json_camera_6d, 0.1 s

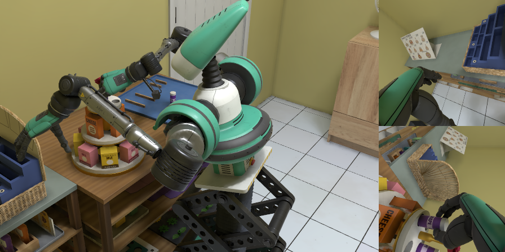R -301 -110 1525, -53 25 81, -73 35 -59, 21, tips 15 30 124, 24 65 125, 6 65 125, -10 43 56, -22 42 51. L -392 67 1161, -1 86 51, 99 -7 14, 96, tips 15 12 123, 21 -106 124, 4 -106 125, -13 -107 122, -28 -104 102. Base. Camera 1753, 2 -86 -52
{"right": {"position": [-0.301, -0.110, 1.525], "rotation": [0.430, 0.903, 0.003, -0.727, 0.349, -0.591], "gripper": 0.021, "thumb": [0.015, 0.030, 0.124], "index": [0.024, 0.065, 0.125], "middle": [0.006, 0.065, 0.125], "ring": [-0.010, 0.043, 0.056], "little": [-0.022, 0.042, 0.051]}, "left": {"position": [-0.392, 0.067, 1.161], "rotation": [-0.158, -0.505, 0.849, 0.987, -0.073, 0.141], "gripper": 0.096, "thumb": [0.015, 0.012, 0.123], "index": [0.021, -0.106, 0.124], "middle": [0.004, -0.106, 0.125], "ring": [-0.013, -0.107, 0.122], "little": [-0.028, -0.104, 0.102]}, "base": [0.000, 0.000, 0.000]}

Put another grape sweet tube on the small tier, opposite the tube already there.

{"right": {"position": [-0.299, -0.106, 1.523], "rotation": [0.432, 0.902, 0.000, -0.728, 0.349, -0.591], "gripper": 0.006, "thumb": [0.017, 0.052, 0.116], "index": [0.022, 0.054, 0.122], "middle": [0.006, 0.054, 0.120], "ring": [-0.010, 0.042, 0.056], "little": [-0.021, 0.042, 0.051]}, "left": {"position": [-0.392, 0.068, 1.161], "rotation": [-0.158, -0.505, 0.848, 0.987, -0.073, 0.141], "gripper": 0.096, "thumb": [0.015, 0.012, 0.123], "index": [0.021, -0.106, 0.124], "middle": [0.004, -0.106, 0.125], "ring": [-0.013, -0.107, 0.122], "little": [-0.028, -0.104, 0.102]}, "base": [0.000, 0.000, 0.000]}
